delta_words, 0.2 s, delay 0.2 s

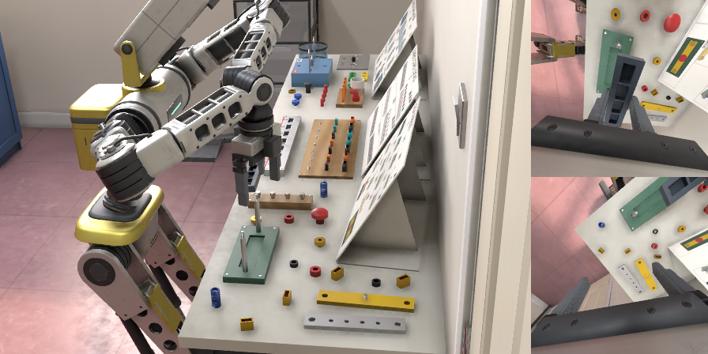R -48 696 1348, 0 100 0, 51 0 86, 110. L -72 764 1569, 8 99 -15, 98 -11 -16, 36. Base. Camera 986, -2 45 89, 100 5 0

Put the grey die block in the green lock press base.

R right 0 L left 12 down 105 near 18 tipnear 1 tipleft 4 close 10 B500500500
